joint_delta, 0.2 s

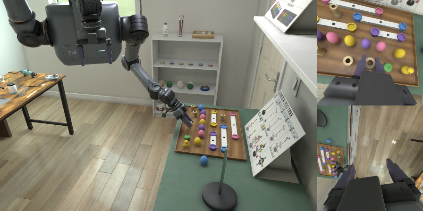R joints 149 3 -108 112 -50 49 -153, 316 55 522, 0 0 -100, 0 -100 0, 94. L joints -49 -8 24 122 23 -43 29, 143 509 65, 25 59 -77, 92 -38 1, 27. Torso joints 687. Base. Camera 1252 144 816, -87 14 -48, 17 99 -1

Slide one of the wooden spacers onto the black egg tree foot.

R500500500499500501500500 L514519501538507449472485 B500500500
